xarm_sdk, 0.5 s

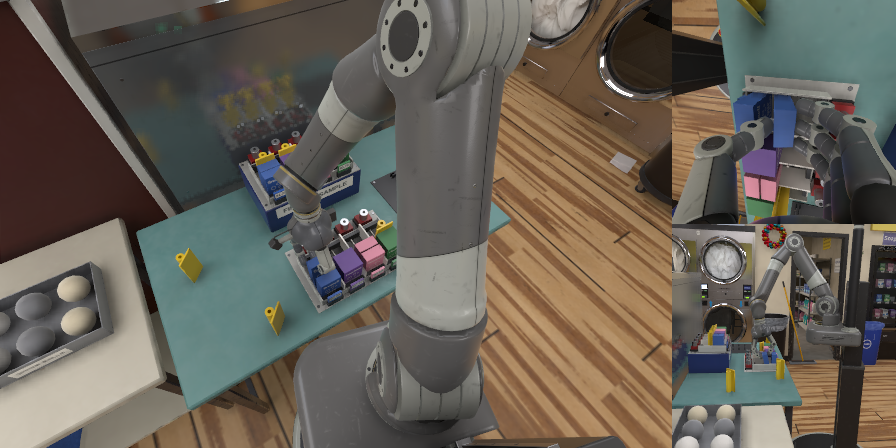R 400 87 954, -15 -4 -99, 95 28 -16, 27, tips 0 -26 175, 30 24 178, 0 24 178, -30 24 178. Base. Head -14 56. Camera 9 139 1704, 54 -14 -83, -25 -97 0
arm.set_servo_cartesian([399.9, 86.6, 954.3, -171.0, 0.0, 106.4])
arm.set_gripper_position(152)
arm.move_thumb(0.0, -26.4, 175.4)
arm.move_index(30.3, 24.1, 178.0)
arm.move_middle(0.0, 24.1, 178.0)
arm.move_ring(-30.3, 24.0, 178.0)
base.move(0.0, 0.0, 0.0)
head.move(-14.4, 56.0)

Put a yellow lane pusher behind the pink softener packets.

arm.set_servo_cartesian([398.8, 86.2, 966.8, -171.0, 0.0, 106.4])
arm.set_gripper_position(184)
arm.move_thumb(0.0, -29.4, 175.3)
arm.move_index(30.3, 26.4, 178.1)
arm.move_middle(0.0, 26.5, 178.1)
arm.move_ring(-30.3, 26.3, 178.1)
